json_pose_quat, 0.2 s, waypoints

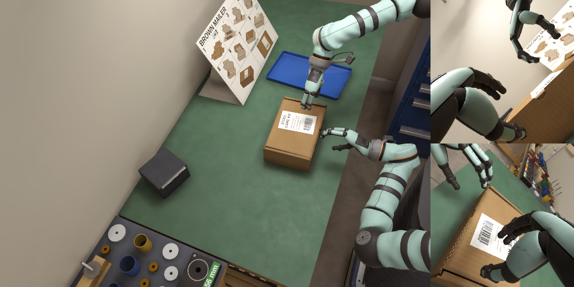R 534 -173 128, -1 -4 -100, 20 98 -4, 46, tips 13 11 105, 18 71 105, 4 70 105. L 443 -60 93, 80 1 -60, -60 -1 -80, 55, tips 13 -6 105, 18 -73 105, 3 -73 105. Base. Camera 394 608 996, 34 -48 -81, -90 -42 -13
{"right": {"position": [0.534, -0.173, 0.128], "rotation": [0.002, -0.101, -0.995, 0.022], "gripper": 0.046, "thumb": [0.013, 0.011, 0.105], "index": [0.018, 0.071, 0.105], "middle": [0.004, 0.070, 0.105]}, "left": {"position": [0.443, -0.060, 0.093], "rotation": [0.317, -0.636, 0.630, -0.313], "gripper": 0.055, "thumb": [0.013, -0.006, 0.105], "index": [0.018, -0.073, 0.105], "middle": [0.003, -0.073, 0.105]}, "base": [0.000, 0.000, 0.000]}

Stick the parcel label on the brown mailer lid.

{"right": {"position": [0.551, -0.213, 0.147], "rotation": [0.002, -0.154, -0.988, 0.013], "gripper": 0.049, "thumb": [0.013, 0.009, 0.105], "index": [0.018, 0.070, 0.106], "middle": [0.004, 0.071, 0.105]}, "left": {"position": [0.449, -0.023, 0.121], "rotation": [0.280, -0.629, 0.665, -0.289], "gripper": 0.057, "thumb": [0.013, -0.004, 0.105], "index": [0.018, -0.074, 0.105], "middle": [0.003, -0.074, 0.105]}}
